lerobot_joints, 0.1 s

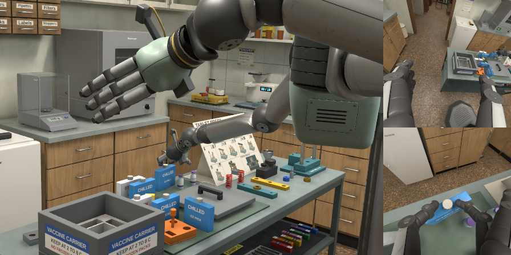R joints 27 37 -4 40 -4 -27 134, 654 -725 123, 57 -52 -64, -66 -75 2, 31, tips 0 -26 145, 23 103 129, 0 23 147, -23 103 129. L joints 91 130 -68 142 -43 27 -166, 381 379 567, 73 -44 -52, -44 -89 14, 126, tips 0 76 145, 23 -74 147, 0 -74 147, -23 -74 147. Torso joints 919. Base. Camera 87 1114 678, 24 -95 -20, -97 -25 5
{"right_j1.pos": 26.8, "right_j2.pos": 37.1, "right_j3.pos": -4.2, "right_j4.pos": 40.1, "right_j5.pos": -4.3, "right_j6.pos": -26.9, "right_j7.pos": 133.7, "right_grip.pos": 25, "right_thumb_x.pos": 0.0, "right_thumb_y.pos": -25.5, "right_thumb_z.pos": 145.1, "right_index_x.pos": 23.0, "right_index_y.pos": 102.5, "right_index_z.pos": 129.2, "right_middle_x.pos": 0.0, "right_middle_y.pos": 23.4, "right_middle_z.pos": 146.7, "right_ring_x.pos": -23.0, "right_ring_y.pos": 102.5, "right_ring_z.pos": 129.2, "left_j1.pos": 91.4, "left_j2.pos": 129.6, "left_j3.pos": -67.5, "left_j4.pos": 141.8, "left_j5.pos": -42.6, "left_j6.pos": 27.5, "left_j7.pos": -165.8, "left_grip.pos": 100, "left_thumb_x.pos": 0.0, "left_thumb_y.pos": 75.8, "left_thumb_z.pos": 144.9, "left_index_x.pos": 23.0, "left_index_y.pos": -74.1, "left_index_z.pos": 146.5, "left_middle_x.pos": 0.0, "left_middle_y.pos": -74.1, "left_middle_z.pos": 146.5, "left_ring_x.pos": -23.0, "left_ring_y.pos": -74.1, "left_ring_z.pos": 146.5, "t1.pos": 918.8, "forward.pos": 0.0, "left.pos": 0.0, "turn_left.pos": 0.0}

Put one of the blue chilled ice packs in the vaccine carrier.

{"right_j1.pos": 27.9, "right_j2.pos": 36.5, "right_j3.pos": -4.7, "right_j4.pos": 37.5, "right_j5.pos": -3.7, "right_j6.pos": -25.1, "right_j7.pos": 133.0, "right_grip.pos": 19, "right_thumb_x.pos": 0.0, "right_thumb_y.pos": -20.0, "right_thumb_z.pos": 144.1, "right_index_x.pos": 23.0, "right_index_y.pos": 101.7, "right_index_z.pos": 130.4, "right_middle_x.pos": 0.0, "right_middle_y.pos": 17.4, "right_middle_z.pos": 145.2, "right_ring_x.pos": -23.0, "right_ring_y.pos": 101.7, "right_ring_z.pos": 130.4, "left_j1.pos": 91.4, "left_j2.pos": 129.7, "left_j3.pos": -67.5, "left_j4.pos": 141.8, "left_j5.pos": -42.6, "left_j6.pos": 27.6, "left_j7.pos": -165.8, "left_grip.pos": 100, "left_thumb_x.pos": 0.0, "left_thumb_y.pos": 75.8, "left_thumb_z.pos": 144.9, "left_index_x.pos": 23.0, "left_index_y.pos": -74.1, "left_index_z.pos": 146.5, "left_middle_x.pos": 0.0, "left_middle_y.pos": -74.1, "left_middle_z.pos": 146.5, "left_ring_x.pos": -23.0, "left_ring_y.pos": -74.1, "left_ring_z.pos": 146.5, "t1.pos": 918.8, "forward.pos": 0.0, "left.pos": -0.2, "turn_left.pos": 0.0}
